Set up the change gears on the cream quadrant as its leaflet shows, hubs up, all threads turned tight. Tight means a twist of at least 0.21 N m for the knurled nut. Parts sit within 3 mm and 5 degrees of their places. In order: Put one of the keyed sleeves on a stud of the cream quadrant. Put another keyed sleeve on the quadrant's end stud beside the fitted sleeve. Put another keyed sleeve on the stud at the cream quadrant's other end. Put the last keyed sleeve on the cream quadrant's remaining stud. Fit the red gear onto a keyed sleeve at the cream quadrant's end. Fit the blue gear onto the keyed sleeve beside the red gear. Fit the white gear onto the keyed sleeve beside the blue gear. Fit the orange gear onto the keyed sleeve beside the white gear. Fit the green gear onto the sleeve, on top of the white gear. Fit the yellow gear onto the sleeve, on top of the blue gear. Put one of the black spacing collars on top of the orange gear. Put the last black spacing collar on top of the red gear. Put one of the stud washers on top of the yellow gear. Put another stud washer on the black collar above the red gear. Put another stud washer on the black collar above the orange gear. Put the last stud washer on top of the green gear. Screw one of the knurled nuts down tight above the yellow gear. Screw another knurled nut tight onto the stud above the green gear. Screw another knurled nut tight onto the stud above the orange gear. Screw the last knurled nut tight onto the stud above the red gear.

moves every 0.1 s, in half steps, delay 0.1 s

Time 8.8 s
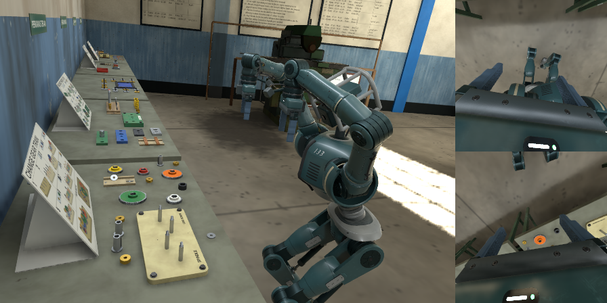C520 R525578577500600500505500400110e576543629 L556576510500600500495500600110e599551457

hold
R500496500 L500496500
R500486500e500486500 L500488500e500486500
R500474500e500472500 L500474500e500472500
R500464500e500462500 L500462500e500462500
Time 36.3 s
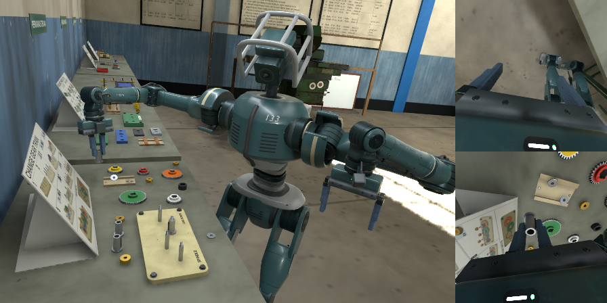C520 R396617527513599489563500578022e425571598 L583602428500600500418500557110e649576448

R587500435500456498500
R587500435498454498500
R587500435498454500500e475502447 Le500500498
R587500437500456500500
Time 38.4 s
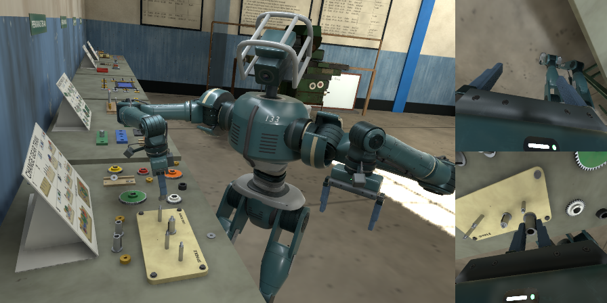C520 R460623481517598504475501597021e415578545 L583602428500600500418500557110e649576448

R496502490
R496502490
R496504490
R496506490
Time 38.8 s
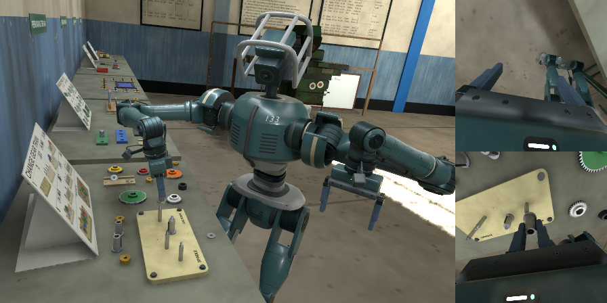C520 R459624479517598504475501597021e416578543 L583602428500600500418500557110e649576448

R497506492
R499508496
R500510498
R500510500
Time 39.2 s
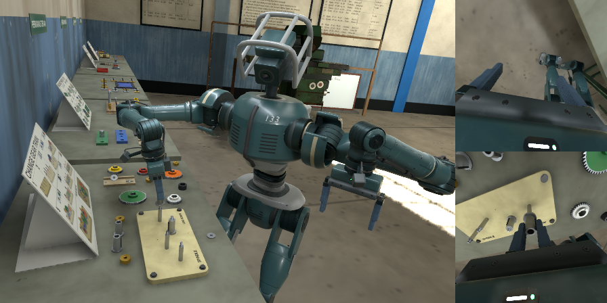C520 R459626477517598504475501597021e416579543 L583602428500600500418500557110e649576448

R500508500
R500510500
R500510500
R500510500
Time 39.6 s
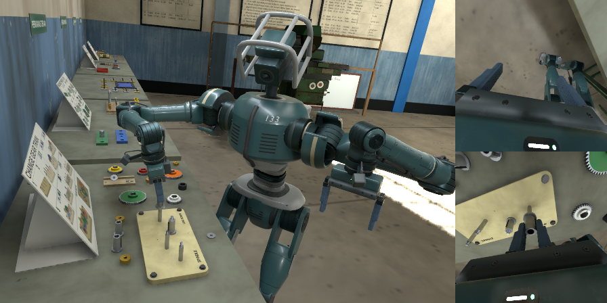C520 R459628477517598504475501597021e416580543 L583602428500600500418500557110e649576448

R500512500
R500512500
R500510500
R500510500
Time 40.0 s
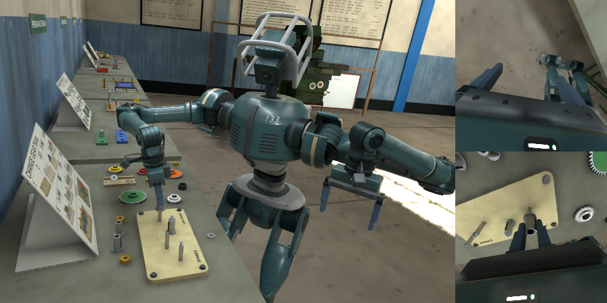C520 R459631477517598504475501597021e416581543 L583602428500600500418500557110e649576448

R500510500
R500510500
R500510500
R500512500
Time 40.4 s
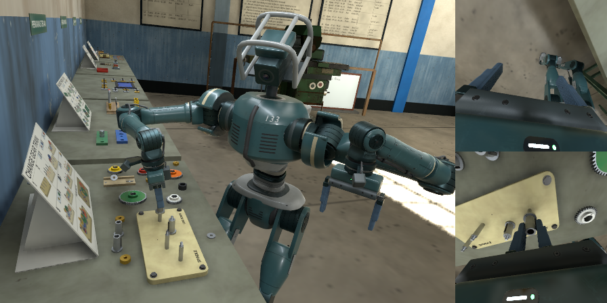C520 R459633477517598504475501597021e416582543 L583602428500600500418500557110e649576448

R500512500
R500510500
R500510500
R500510500
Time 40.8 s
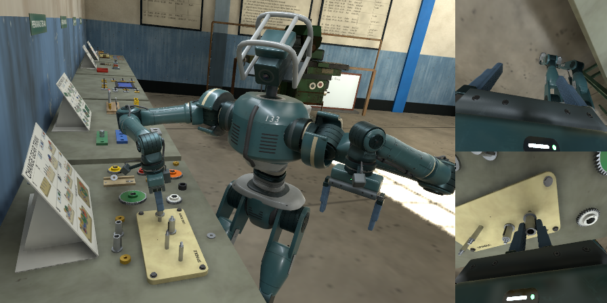C520 R459635477517598504475501597021e416583543 L583602428500600500418500557110e649576448

R500510500
R500510500
R500512500
R500512500
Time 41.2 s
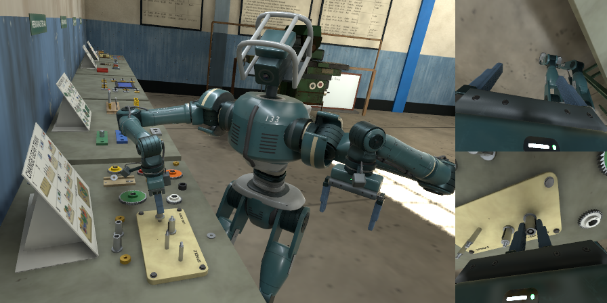C520 R459638477517598504475501597021e416584543 L583602428500600500418500557110e649576448

R500510500
R500510500
R500510500
hold
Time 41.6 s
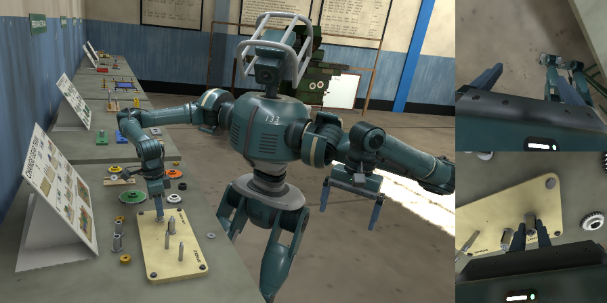C520 R459640477517598504475501597021e417585543 L583602428500600500418500557110e649576448

hold
R500500500
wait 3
R500500500500500500510
R500500500500500500509
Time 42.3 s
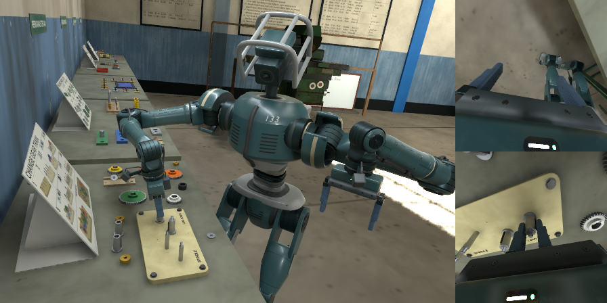C520 R459641477517598504475501597021e417585543 L583602428500600500418500557110e649576448

hold
hold
R500492500
R500474500
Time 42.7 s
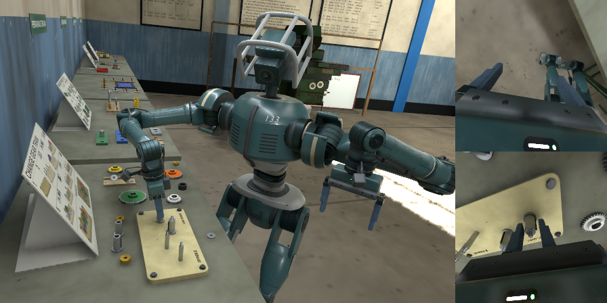C520 R459640477517598504475501597030e417585543 L583602428500600500418500557110e649576448

R495458495500502500508
R487448482500502502500
R474454462499504506500
R455476436497510509500
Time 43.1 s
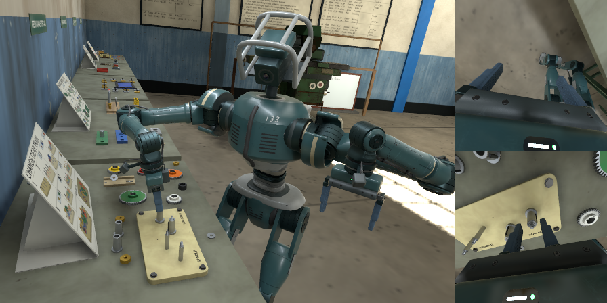C520 R458632476516599503475501597038e416582542 L583602428500600500418500557110e649576448

R445498420498514512500
R442510414498514514500
R440512414498514514500
R442514416496514513500
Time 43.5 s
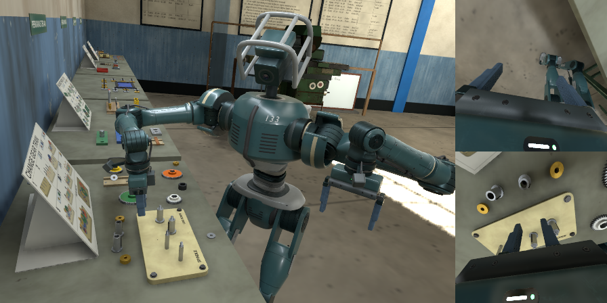C520 R447630459508600501484500599038e419580531 L583602428500600500418500557110e649576448

R450512429498510511500
R463510447499506508500
R476506465
R489504483
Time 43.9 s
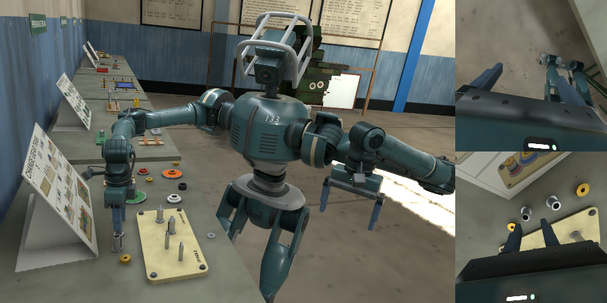C520 R436633443501600500492500600038e426579518 L583602428500600500418500557110e649576448

hold
hold
R500516502
R502532502498502500500
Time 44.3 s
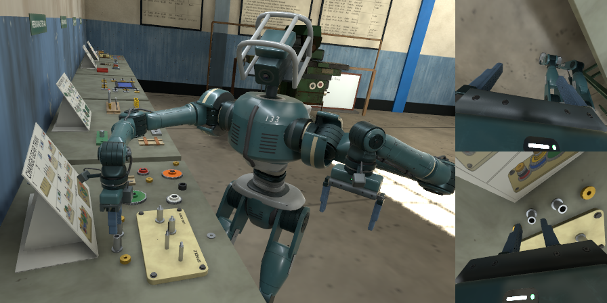C520 R435633442500600500492500600038e426580517 L583602428500600500418500557110e649576448

R502542502
R502544502
R502538500
R502528500
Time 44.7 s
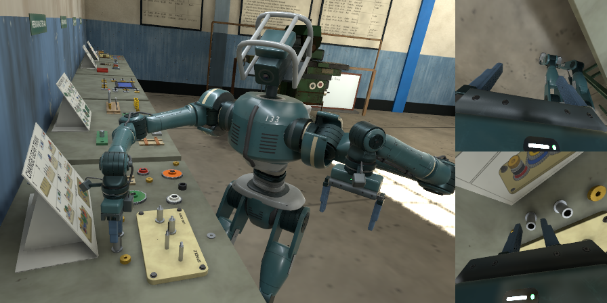C520 R435642442500600499493501600038e427584518 L583602428500600500418500557110e649576448

R500514500
hold
hold
R500500500500500500470
hold
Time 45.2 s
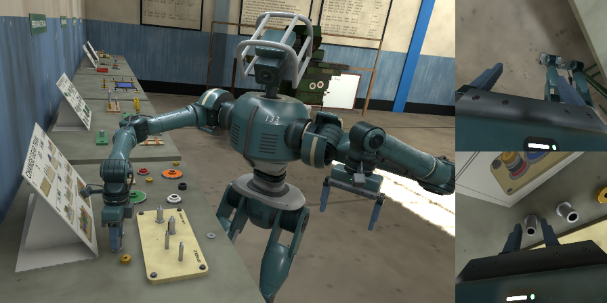C520 R435645442500600499493501600038e427585518 L583602428500600500418500557110e649576448

hold
hold
hold
hold
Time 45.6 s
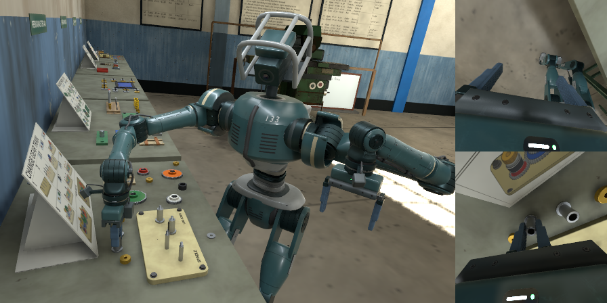C520 R435645442500600499493501600019e427585518 L583602428500600500418500557110e649576448

R500496500
R500480500
R504462497500502500500
R523448492500508500500
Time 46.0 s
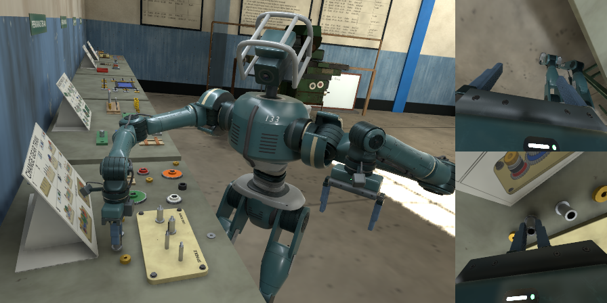C520 R436641442500600499494501600019e426583518 L583602428500600500418500557110e649576448

R548440484500514500500
R567444477500516500500
R579450473500518500500
R583458473500520500500
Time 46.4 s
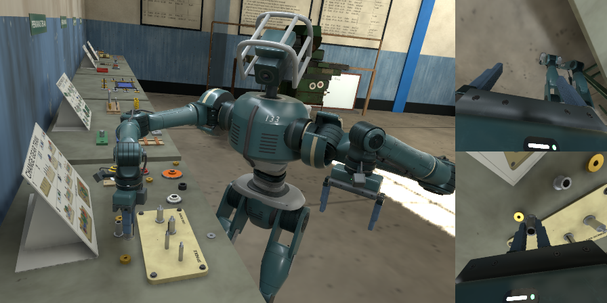C520 R449629438500600499506501600019e430578511 L583602428500600500418500557110e649576448

R585460472500520500500
R589468472500520500500
R589478472500520500500
R587490472500516500500
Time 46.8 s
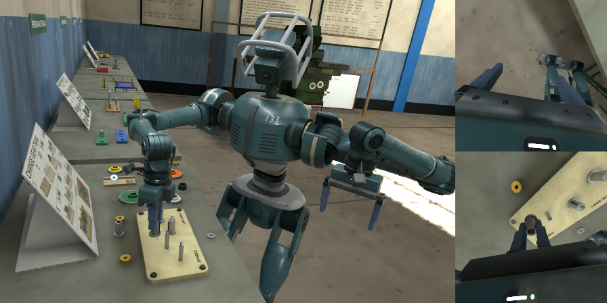C520 R468622432500600499521501598019e439575501 L583602428500600500418500557110e649576448

R579500473500512500500
R560508480500508500500
R539508488
R517504493
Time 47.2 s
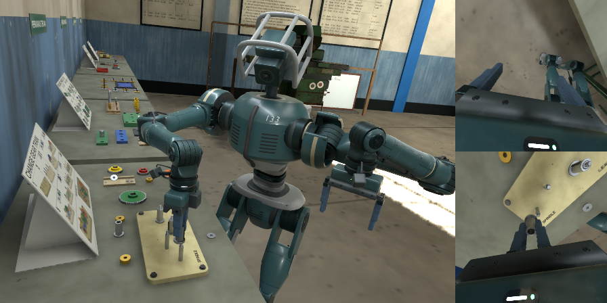C520 R481623427499600500527501596019e447575495 L583602428500600500418500557110e649576448

hold
R500500500
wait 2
R499502504
R497504509500500498500
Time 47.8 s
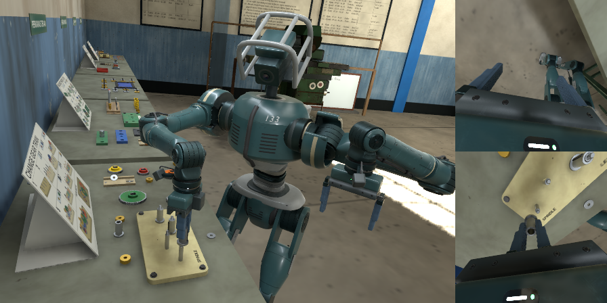C520 R483623427500600499527501596019e448575494 L583602428500600500418500557110e649576448

R496504511
R498502511
R500502510
R498504511
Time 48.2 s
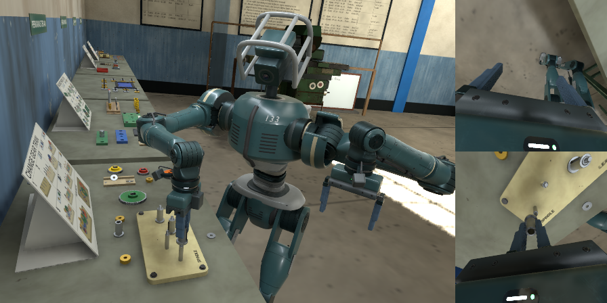C520 R482624429500600499527501596019e446576496 L583602428500600500418500557110e649576448

R498504511
R498504511
R498504511
R499506506
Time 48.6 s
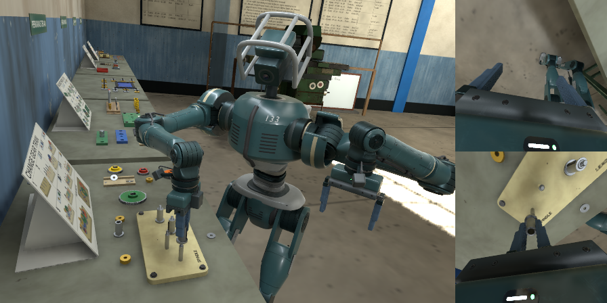C520 R482625431500600499527501596019e444577498 L583602428500600500418500557110e649576448

R498508502
R500510502
R500510502
R500510500
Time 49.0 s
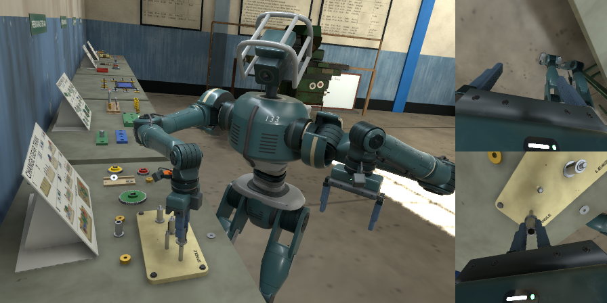C520 R481627432500600499527501596019e443578498 L583602428500600500418500557110e649576448

R500510500
R502512500
R500512500
R500510500
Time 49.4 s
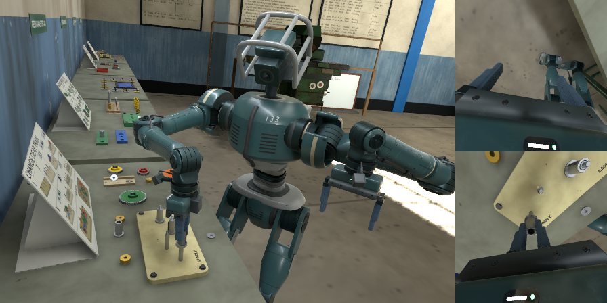C520 R481629432500600499527501596019e443579498 L583602428500600500418500557110e649576448

R500510500
R500510500
R500510500
R500510500
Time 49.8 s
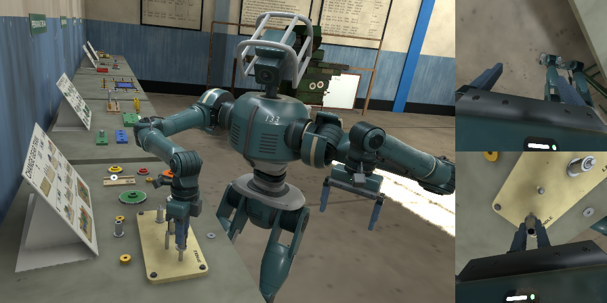C520 R481632432500600499527501596019e444581498 L583602428500600500418500557110e649576448

R500510500
R500510500
R500512500
R500512500
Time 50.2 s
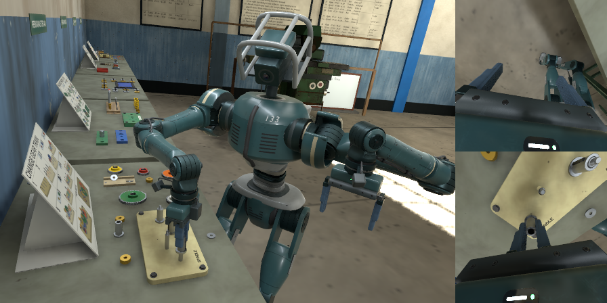C520 R481634432500600499527501596019e444582498 L583602428500600500418500557110e649576448

R500510500
R500510500
R500510500
R500510500
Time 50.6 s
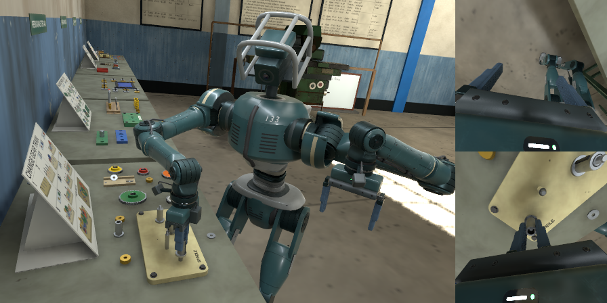C520 R481636432500600499527501596019e444583498 L583602428500600500418500557110e649576448

R500510500
R500510500
R500510500
R500510502
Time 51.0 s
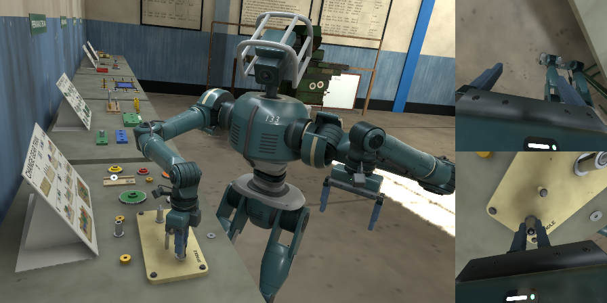C520 R481639432500600499527501596019e444584498 L583602428500600500418500557110e649576448

R500510502
R500510500
R500508500
hold
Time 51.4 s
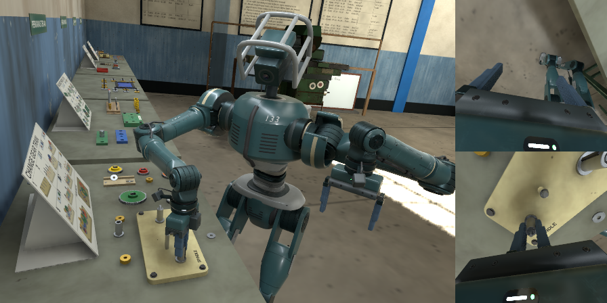C520 R482641432500600499527501596019e444585498 L583602428500600500418500557110e649576448

hold
R500500500
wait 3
R500500500500500500511
hold
hold
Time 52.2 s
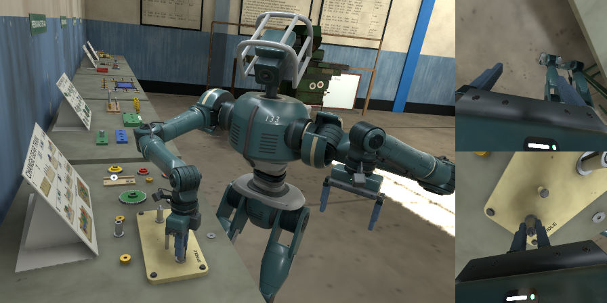C520 R482641432500600499527501596024e444585498 L583602428500600500418500557110e649576448

hold
R500494500
R500478500
R498458500500498500508
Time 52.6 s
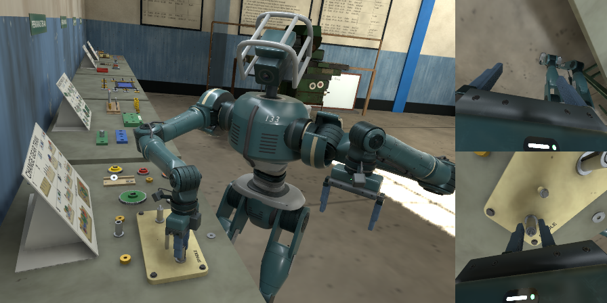C520 R482640432500600499527501596030e444585498 L583602428500600500418500557110e649576448

R496444503500496500500
R483444511500490500500
R451462526500482500500
R423484541500474500500
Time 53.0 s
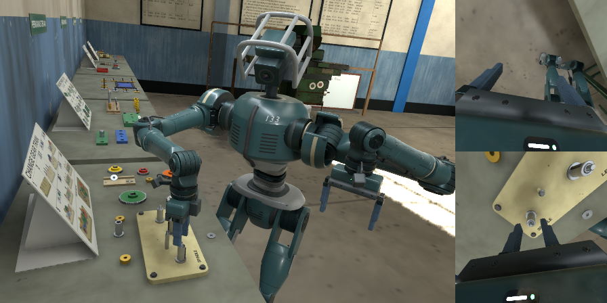C520 R479628434500600499521501598038e439579501 L583602428500600500418500557110e649576448

R415502548500470500500
R415510548502468500500
R415514548502466500500
R415512548500466500500
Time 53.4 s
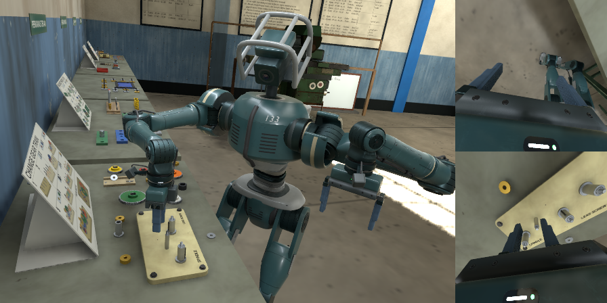C520 R460629444501600499498501600038e428579515 L583602428500600500418500557110e649576448

R413512548500466500500
R416512546502468500500
R424510543502474502500
R433508537500480502500
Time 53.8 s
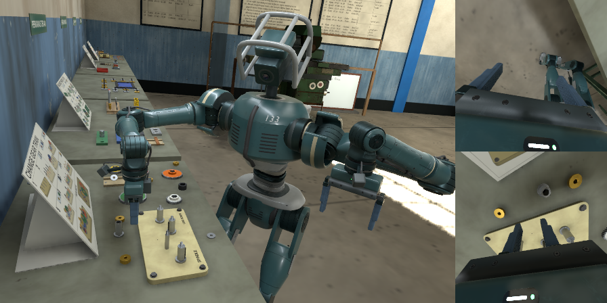C520 R441632454501600500474501596038e420580529 L583602428500600500418500557110e649576448

R450508528
R466506518500496500500
R485502506
hold
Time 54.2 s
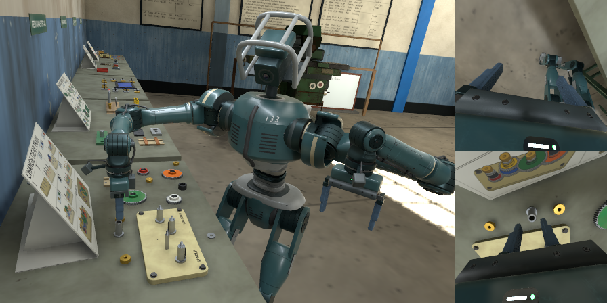C520 R431633459500600499467501594038e418580534 L583602428500600500418500557110e649576448

hold
R502514500
R502532500
R502542500
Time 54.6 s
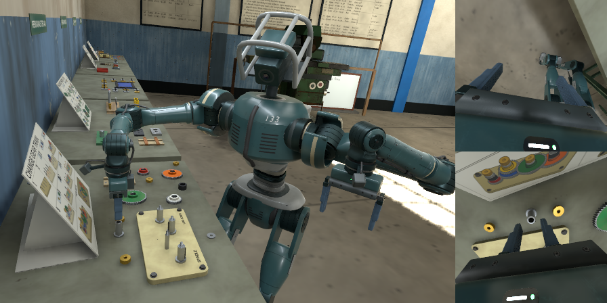C520 R431635460500600500467501594038e418581535 L583602428500600500418500557110e649576448

R500544500
R500536500500502502500
R500526500500502502471
R500512500500500500500
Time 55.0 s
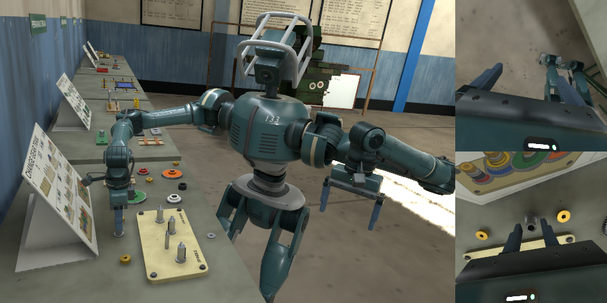C520 R431643460500600500467500594038e419584534 L583602428500600500418500557110e649576448

R500504500
hold
hold
hold
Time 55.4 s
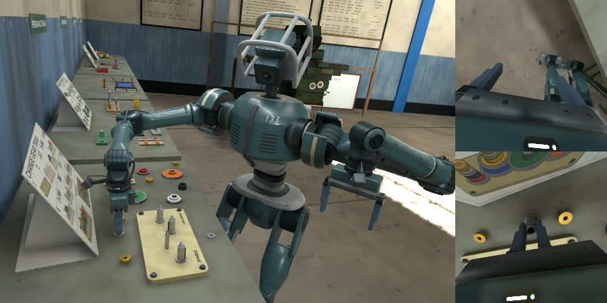C520 R431645460500600500467500594019e419585534 L583602428500600500418500557110e649576448

R500496500
R500480500500498500500
R504460497500492500500
R525444492500480500500
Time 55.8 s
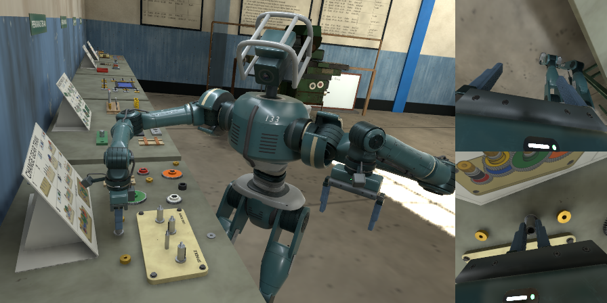C520 R431640459500600500465500594019e419583534 L583602428500600500418500557110e649576448

R550434484500466500500
R568436479500456500500
R577444477500452500500
R585454476500452500500
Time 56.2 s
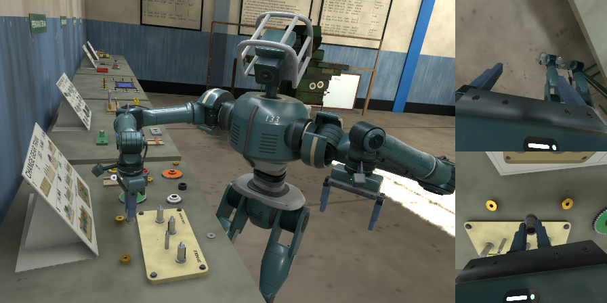C520 R445627455500600500438500578019e421578527 L583602428500600500418500557110e649576448

R587462474500452500500
R585478474500458500500
R579492477500466500500
R562504484500480500500
